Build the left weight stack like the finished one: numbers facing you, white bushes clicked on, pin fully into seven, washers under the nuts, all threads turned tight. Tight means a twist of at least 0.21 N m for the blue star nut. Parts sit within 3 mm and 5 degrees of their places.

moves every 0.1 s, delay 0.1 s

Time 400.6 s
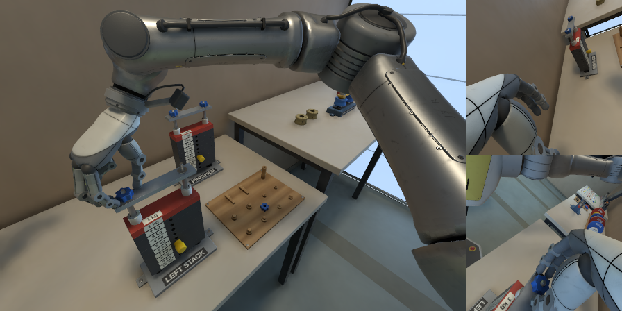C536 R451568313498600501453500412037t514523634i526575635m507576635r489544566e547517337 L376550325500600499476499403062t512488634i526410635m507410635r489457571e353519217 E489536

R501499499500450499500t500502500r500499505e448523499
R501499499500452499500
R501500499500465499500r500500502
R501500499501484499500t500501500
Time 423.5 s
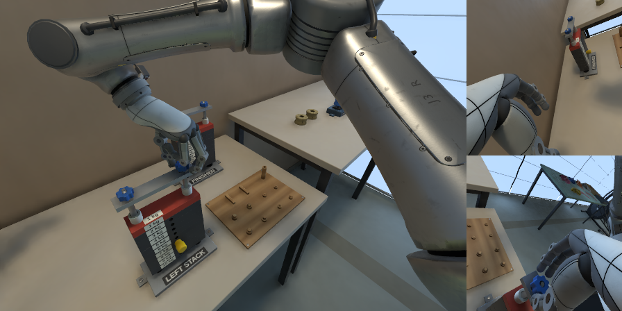C536 R474567334499600500597500474034t514526634i526575635m507576635r489543571e533503328 L377550325501600499476499403062t512488634i526410635m507410635r489457571e353519217 E489536

Rt501503500i500497500m500497500
R501499498500501500500t501505500i500495500m500495500
Ri500495500m500495500
R501500499500501500500t500499500i500495500m500495500
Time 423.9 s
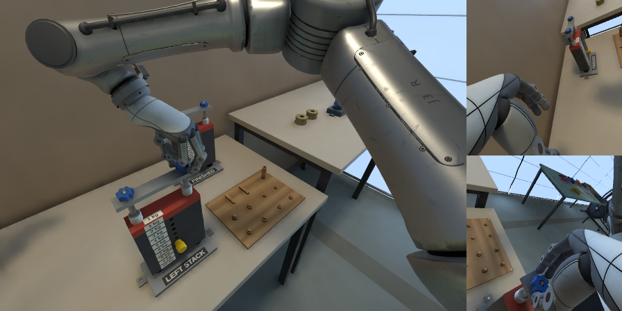C536 R474567334500600500596500473028t515528634i526572635m507572635r489543571e533503327 L376550325501600499476500403062t512488634i526410635m507410635r489457571e353519217 E489536

R501499499500502500500t500499500i500495500m500495500
Ri500495500m500495500
R502499499500502500500i500499500m500495500
R501499499500503500500t501506499i499497499m500498499
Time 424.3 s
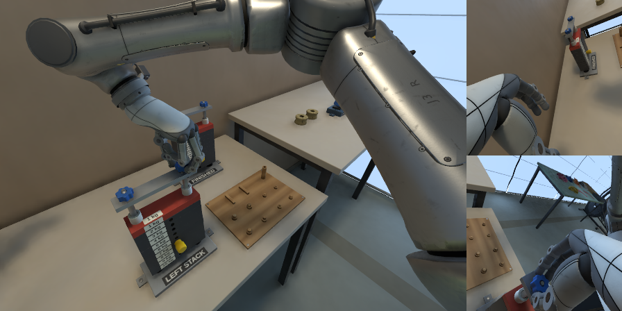C536 R474567334500600500596500471024t515527634i526567636m507567636r489543571e532503327 L376550325501600499476499403062t512488634i526410635m507410635r489457571e353519217 E489536

R501499499500507500500t501514497i499494498m499495497r500500497
R501500499500514500500t501516496i499493497e498498498
R502500499500529500500t501514496m500494497r500500497
R502499499500543500500t501515497i498492498m500493498r500500497e506497500
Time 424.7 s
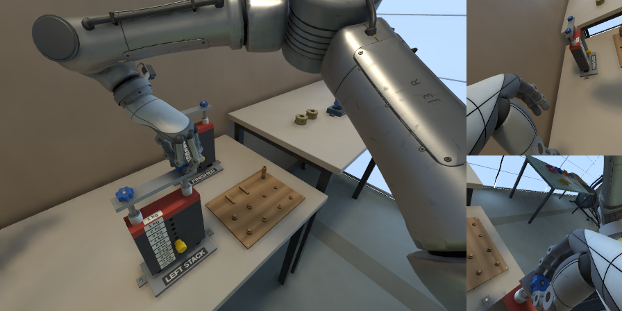C536 R474567334500600500587500450021t515530634i526566635m507566635r489543568e533502327 L376550325501600499476500403062t512488634i526410635m507410635r489457571e353519217 E489536

R502499499500550500500t501514497r500500497
R502499499500551501500t501517496i498491498m500492497r500500497e520495502
R502499499500552501500t501519495i499490497m500491496r500501497e531504509
R501499499500552500500t501520494i499490497r500501497e543518517
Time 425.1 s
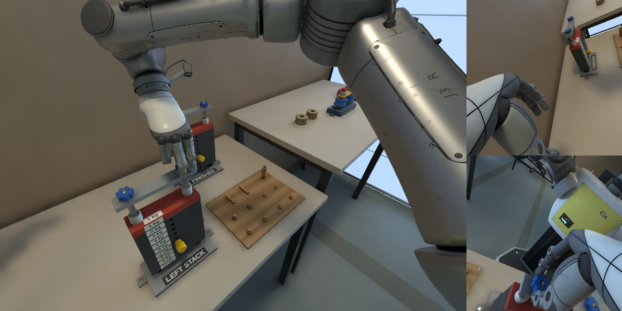C536 R474567333500600500540501408020t515530634i526566636m507566635r489543565e538500327 L377550325501600499476500403062t512488634i526410635m507410635r489457571e353519217 E489536

R502500500500552500500t501520494m499491496r500501497e551530522
R502500500500551501500t501520494e556532518
R502499499500552501500t501520494r500501498e556529512
R502499499500552501500t501520494
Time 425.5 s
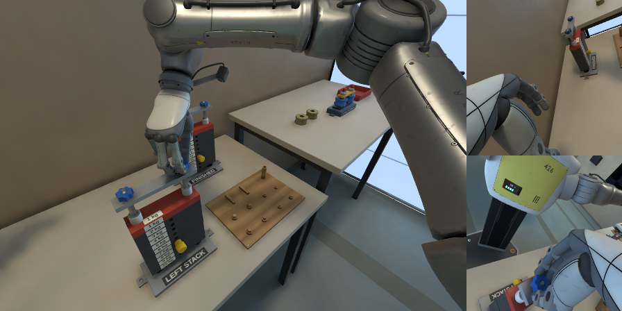C536 R474567333501600501459501409020t515530634i526566636m506566635r489545561e563511335 L376550325501600499476500403062t512488634i526410635m507410635r489457571e353519217 E489536

R502499499500552502500t501520494r500502499
R502499499501552502500t501519494e538469477
R502499499501552501500t501519494i497490496
R502499499501550501500t501519494e512444460
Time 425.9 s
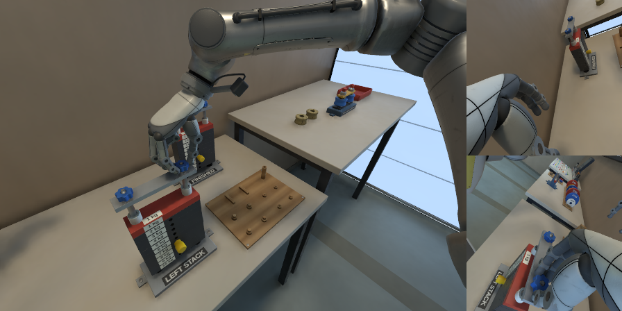C536 R473567333501600500412501453020t515530634i526566636m506566635r489547560e576505330 L376550325501600499476500403062t512488634i526410635m507410635r489457571e353519217 E489536

R502500499501544501500t500519494i498489496
R502500498501537501500t500519494e480438451
R501500497501533501500t500519494e457433439
R501501497500533500500t500520495e424427416
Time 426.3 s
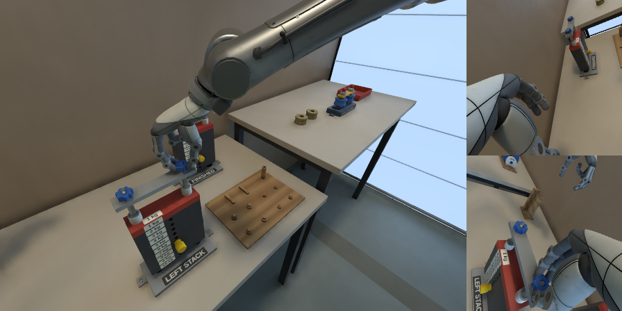C536 R473567334500600499401501512020t515530634i526566635m506566635r489547560e576482312 L376550325501600499476499403062t512488634i526410635m507410635r489457571e353519217 E489536

R502500497500536499500t500520494i498491497
R503499498502535499500t500520494
R503498499503522499500t500520494
Rt500520494
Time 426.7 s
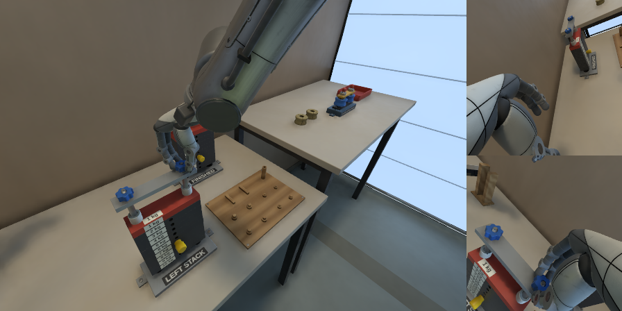C536 R474567334500600499417501556020t515530634i526565635m506566635r489547560e543458278 L376550325501600499476499403062t512488634i526410635m507410635r489457571e353519217 E489536

Rt500520494
Rt500520494i498490497
Rt500514497i498493498m500493498
R502499498500499500500t500504499i499498499m500498499
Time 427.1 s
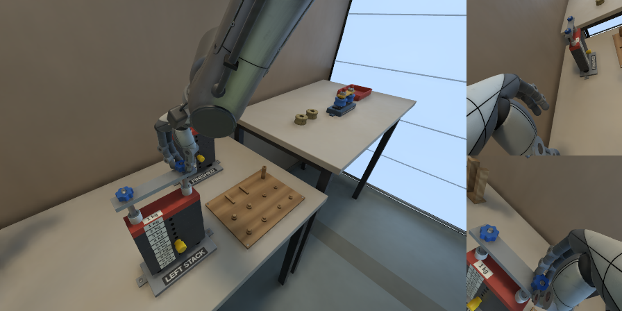C536 R473567334500600500419500558020t515530634i526566635m506567635r489547560e536457271 L376550326500600499476499403062t512488634i526410635m507410635r489457571e353519218 E489536

R502499498500496500500t500499500i500500499m500500499
R502500498500491500500i500500499
R502500498500484500500t500499500i500500499m500500499
R501500497500475500500t500499500i500501500m500501500
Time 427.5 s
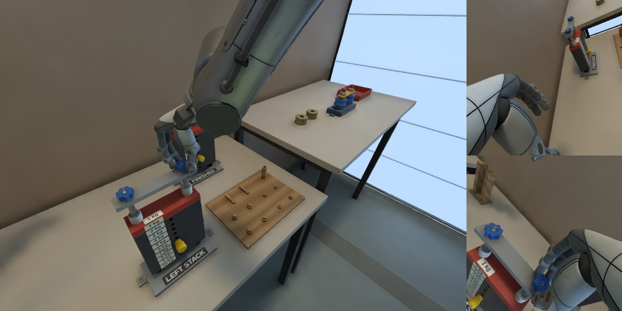C536 R474567334501600500414500551023t515529634i526568635m506568635r489547560e541457275 L376550326501600499476500403062t512488634i526410635m507410635r489457571e353519218 E489536

R501500498500468500500t499496500i500503501m500503500e591552594
R502499501500464501500t499495500i500508501m500507500r500498504e587576598
R504498503500461501500r500497507
R503498500499458501500t500499500m500503500r500497507e534581566
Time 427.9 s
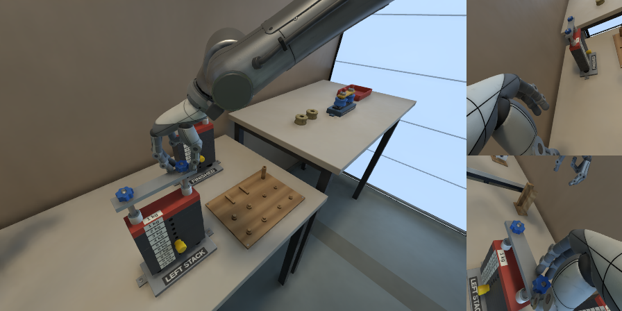C536 R473567334501600501400501507033t514525634i526573636m506574635r489545563e571475306 L376550326500600499476500403062t512488634i526410635m507410635r489457571e352519217 E489536

R501498498498454500500t500501500i499501500r500499506
R500499496498450500500t500502500r500500504e487561543
R500500497498448500500e473550534
R500499497499447500500
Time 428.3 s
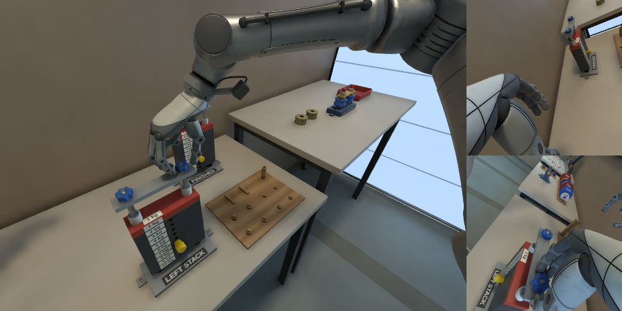C536 R474567334501600502417501444034t514525634i525576636m506576635r489543570e578504329 L376550325501600499476500403062t512488634i526410635m507410635r489457571e353519217 E489536

R501499497499447500500r500500501e454532521
R501500497499447500500
R500500497499448499500e447518509
R500500498499448499500e446509503
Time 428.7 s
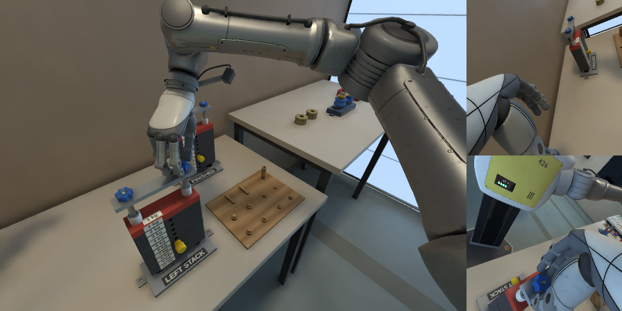C536 R474567334499600501478501403034t514526634i525576636m506576635r489544571e563517337 L376550325500600499476499403062t512488634i526410635m507410635r489457571e353519217 E489536

R500499497500447499500e448503498
R500499497500447499500e453500495
R500500497501447499500e458485488
R500499497501448499500e462465479
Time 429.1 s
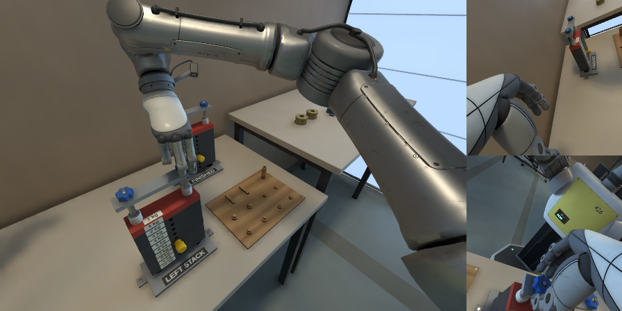C536 R474567334498600499550500413034t514526634i525576636m506576635r489544571e545520337 L376550325500600499476499403062t512488634i526410635m507410635r489457571e353519217 E489536

R500499497501448499500e468457474
R500498497501449499500e475461475
R501499498501464499500e484476483
R501499498501483499500
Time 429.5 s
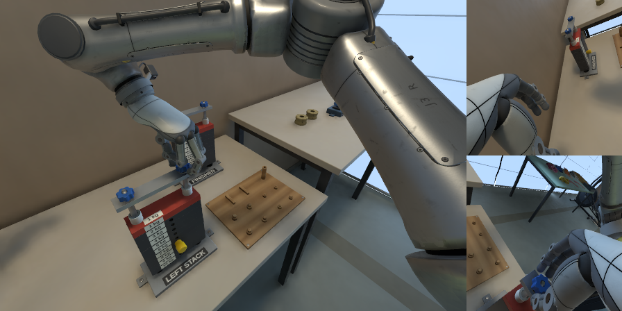C536 R474567334499600499594501467034t514526634i525576636m506576635r489544571e534505329 L376550325501600499476500403062t512488634i526410635m507410635r489457571e353519217 E489536

R501500499
hold
Rt500501500i500498500
R501499498500501500500t501504500i500495500m501496500
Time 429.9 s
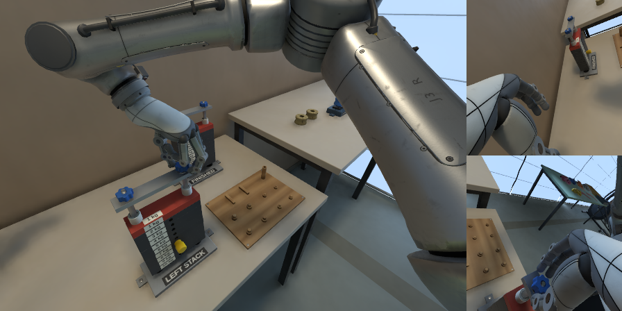C536 R474567334500600500597500474034t514526634i525576636m506576635r489544571e532502327 L376550325501600499476499403062t512488634i526410635m507410635r489457571e353519217 E489536

Rt501505500i500494500
R502499499500501500500t501505500i500494500m500496500
R502500499500502500500t500499500i500494500m500495500
Ri500494500
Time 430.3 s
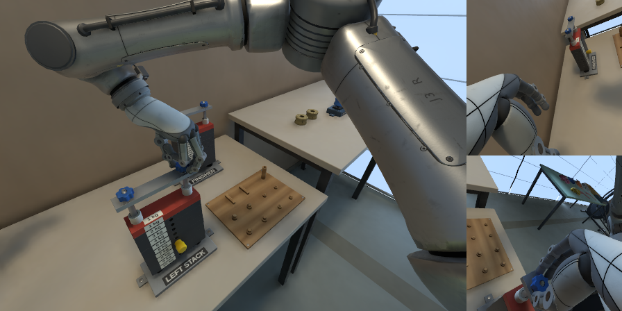C536 R474567334500600500596500473025t515529635i525568636m507571635r489544571e532502327 L376550325501600499476500403062t512488634i526410635m507410635r489457571e353519217 E489536

R501499499500501500500i500499499m500495500
R501499499500502500500i500500499m500495500
R501499499500503500500t500503500i500497500m500499500
R501499499500506500500t501510498i499493499m500497498r500500498
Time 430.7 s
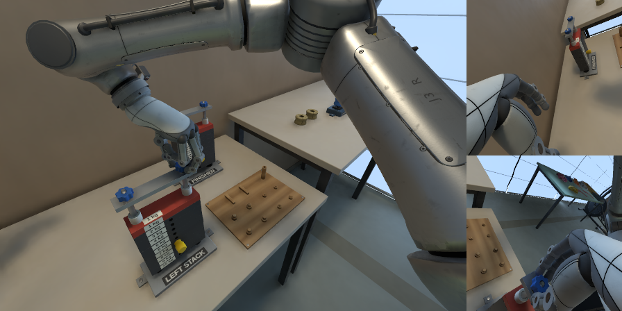C536 R474567334500600500595500470024t515527634i526567636m507567636r489544571e532502327 L376550325501600499476500403062t512488634i526410635m507410635r489457571e353519217 E489536

R501500499500511500500t501516496i499491498m499494497r500500497
R501500499500525501500t501515496r500500497e500499499
R501500499500541501500t501515496i498490497m499492497r500500497
R501499499500550500500t501516496r500500497e511496501
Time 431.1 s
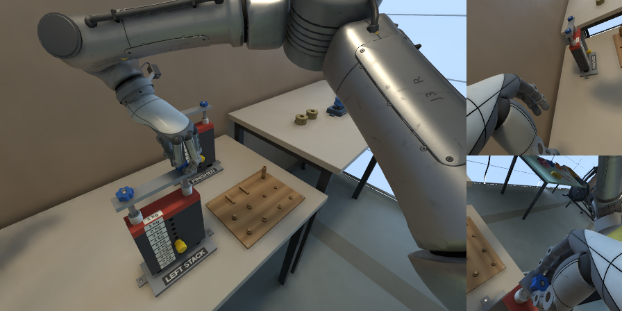C536 R474567334500600500579500439020t515530634i526565636m506566635r489544568e533501327 L376550325501600499476500403062t512488634i526410635m507410635r489457571e353519217 E489536

R501499499500552500500t501518495i498488496m500492497r500500497
R501499499500552500500t501520495i498487496m500491497r500500497e530506510
R502499499500552501500t501520494m500491496r500501497e544521519
R502500500500552501500t501521494r500501497e553530522
